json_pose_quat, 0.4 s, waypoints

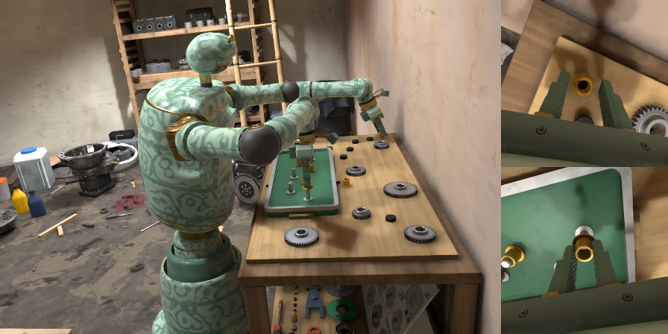R 427 -174 97, -1 0 -100, 0 -100 0, 20. L 726 412 42, 39 8 -92, 20 -98 0, 38. Base. Camera 470 -1356 617, -16 92 -36, 99 13 -11
{"right": {"position": [0.427, -0.174, 0.097], "rotation": [0.000, -1.000, -0.002, 0.004], "gripper": 0.020}, "left": {"position": [0.726, 0.412, 0.042], "rotation": [0.021, -0.975, -0.099, -0.200], "gripper": 0.038}, "base": [0.000, 0.000, 0.000]}

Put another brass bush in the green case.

{"right": {"position": [0.427, -0.174, 0.078], "rotation": [0.001, -1.000, -0.003, 0.004], "gripper": 0.000}, "left": {"position": [0.725, 0.412, 0.038], "rotation": [0.020, -0.975, -0.098, -0.200], "gripper": 0.000}, "base": [0.000, 0.000, -0.001]}
